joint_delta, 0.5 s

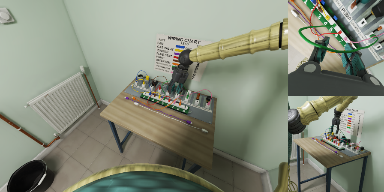R joints 130 36 38 107 -57 -55 41, 722 -186 181, -1 11 -99, 9 -99 -11, 49. Torso joints 683. Base. Camera 133 2 685, 72 2 -69, 3 -100 0

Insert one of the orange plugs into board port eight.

R462412512419660497781506
